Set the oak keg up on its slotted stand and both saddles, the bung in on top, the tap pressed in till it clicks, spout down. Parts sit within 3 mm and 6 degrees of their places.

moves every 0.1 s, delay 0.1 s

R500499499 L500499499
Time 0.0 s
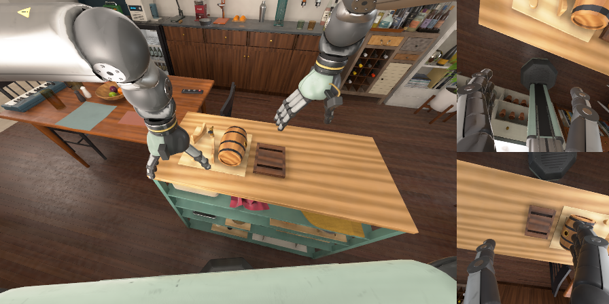C550 R557574345500600500400500495126t500425645i523574647m500574647r477574647e599487283 L467591314501600500600499505126t500576645i523426647m500426647r477426647e396511296

Li500498499r500498499
Li500490495r500490495
Li500486493r500486493
Li500480489r500480489
Li500484491r500484491
Li500487491r500487491
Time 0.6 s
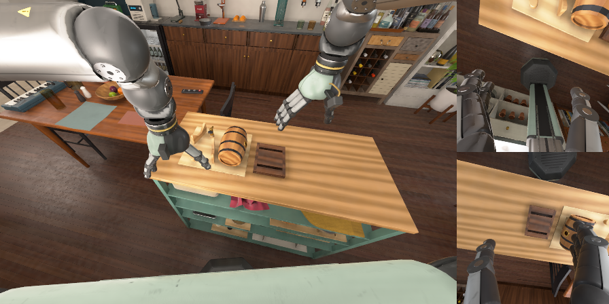C550 R557574345500600500400500495126t500425645i523574647m500574647r477574647e599487283 L467591314501600500600499506126t500576645i523410638m500426647r477410638e396511296

Li500491492r500491492
hold
Li500497498r500497498
Li500495496r500495496 B504497496
Li500497497r500497497 B515489486
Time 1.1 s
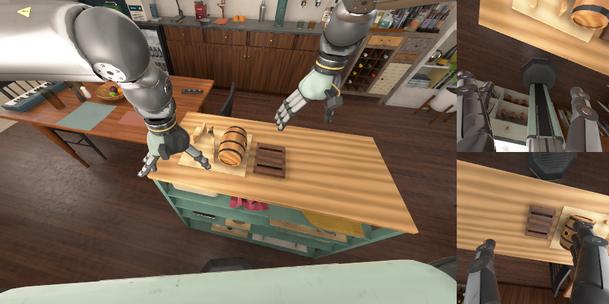C550 R557574345500600500400500495126t500425645i523574647m500574647r477574647e600487284 L467591314501600500600499506126t500576645i523401633m500426647r477401633e396511297

L501500500i500497497r500497497 B527480475
R505503504 Li500498498r500498498 B534474468
Li500497498r500497498 B533474469
B525480477
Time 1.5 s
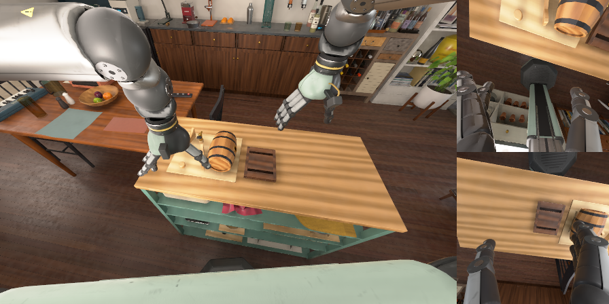C550 R558574346501600500400501495126t500425645i523574647m500574647r477574647e600487285 L467591315501600500600499506126t500576645i523401632m500426647r477401632e397511298

Li500497497r500497497 B512491489
hold
Li500499499r500499499
hold
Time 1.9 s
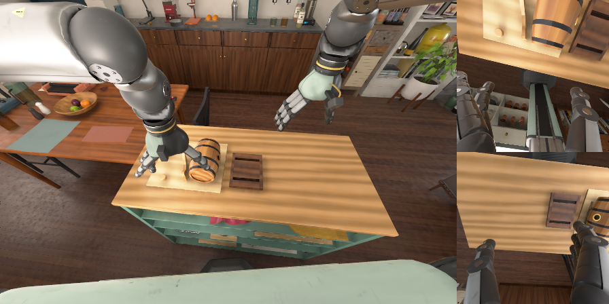C550 R556574344500600500400500495126t500425645i523574647m500574647r477574647e598486282 L466590313501600500600499506126t500576645i523398629m500426647r477398629e393511295

hold
hold
hold
hold
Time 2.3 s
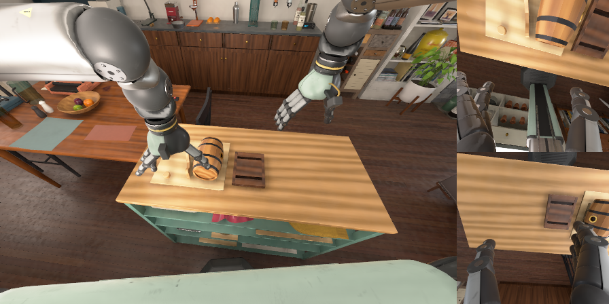C550 R557575345500600500400500495126t500425645i523574647m500574647r477574647e599487283 L467591314501600499600499506126t500576645i523397629m500426647r477397629e395511296

hold
hold
R515509486504495500500e523511491 L491499513500493500500e499494495
R533521475507489500500e546520477 L484499529500485500500e498487490
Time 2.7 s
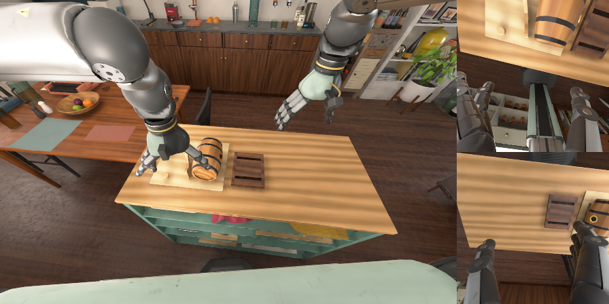C550 R558575345501600501400501494126t500425645i523574647m500574647r477574647e604488282 L466591315501600500600499506126t500576645i523397629m500426647r477397629e396510296

R542525468508486501500 L483502535500482500500e499487491
R541523467508486500500 L483507534500482500500e503488494
R538522467509487500500 L481511533501483500500e506490497
R536522468508488500500e542535456 L479512533501483501500e508491500
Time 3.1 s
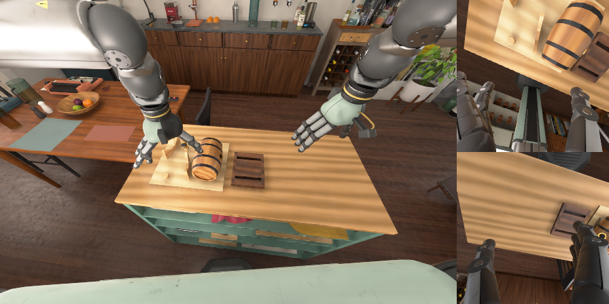C550 R574585332499599513403502474126t500425645i523574647m500574647r477574647e626502265 L458593330501600499595499532126t500576645i523397629m500426647r477397629e395505292

R530520473507489499500e531532459 L481511529501485500500e509494502
R525515478506491499500e526537468 L486509523501488500500e506500504
R524513480505493499500 L487509520501489500500e504505506
R520511483504494499500e521553480 L490507516501491500500e503506506
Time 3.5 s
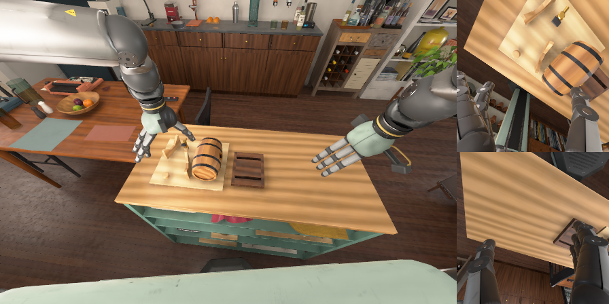C550 R587594321496597523409505460126t500425645i523574647m500574647r477574647e640522249 L451598342501600499586500551126t500576645i523397629m500426647r477397629e398504294

R514508488502496499500e511537486 L493505511501494500500e502506506
R510505491502497499500e504514486 L494503508501496500500
R509505490502497499500e501502481 L493504507500496500500
R509504489502497499500e499492477 L494504506500496500500
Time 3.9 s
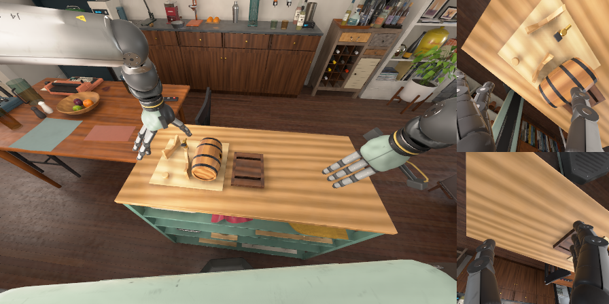C550 R592597317494596526412507454126t500425645i523574647m500574647r477574647e643532244 L449600347501600500581499558126t500576645i523397629m500426647r477397629e398506295

R509505489501497500500e496484476 L495503506501496500500
R510506490502497500500e493480475 L495503507501496500500
R510505491502497500500e493480476 L495503508500495500500
R515509487503494500500e487472466 L492507513500492500500
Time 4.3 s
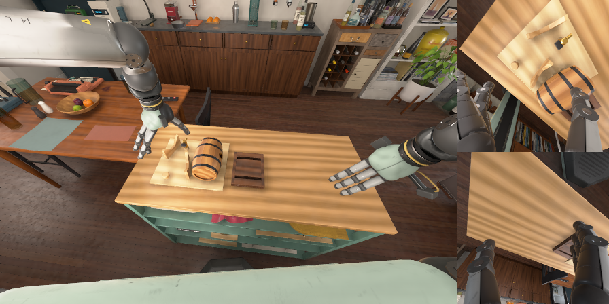C550 R597600313493596529414509450126t500425645i523574647m500574647r477574647e641523230 L447602351501600500577499564126t500576645i523397629m500426647r477397629e399508297

R525516479506490500500e479468450 L486512522500488500500
R527517477507487500500e479479453 L482515528500485501500
R520514485505484498500e490494474 L482516530501484501500e509520516
R507509499501483497500 L482520531501483500500
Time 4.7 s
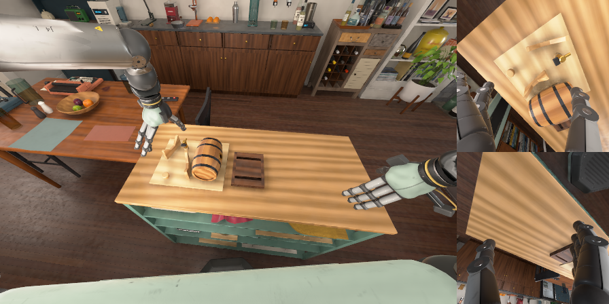C550 R607607306489593534423513437126t500425645i523574647m500574647r477574647e634514213 L441607362500600499564500577126t500576645i523397629m500426647r477397629e402514303

R490501515497483496500 L483523531501483500500
R479496524495484495500e515510550 L485523526501485500500
R477494524494487495500 L491520514501491500500
R477493521495489495500 L495516504501496500500
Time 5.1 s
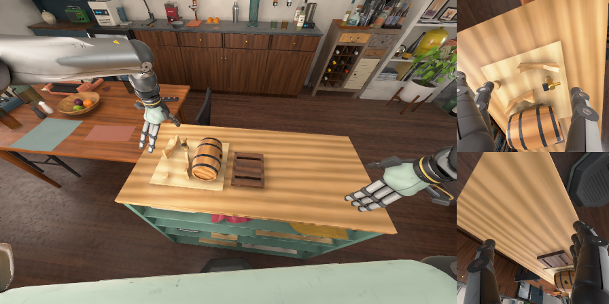C550 R602608312487595527442514420126t500425645i523574647m500574647r477574647e639519229 L434617373501600500544500590126t500576645i523397629m500426647r477397629e406522307

R480492518496490495500 L498511499501497500500
R486494513497493497500e507528541 L499505499
R490496509498495498500e501511529
R490496508498496498500 L499500499
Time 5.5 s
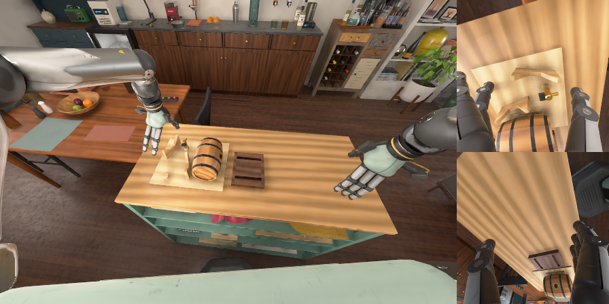C550 R595605320489598519453512412126t500425645i523574647m500574647r477574647e642528245 L434621374500600500541500591126t500576645i523397629m500426647r477397629e406524308

R490496508498496498500
R489496509498495498500
R488496509498495498500e484462519
R484494515497493497500e475456529
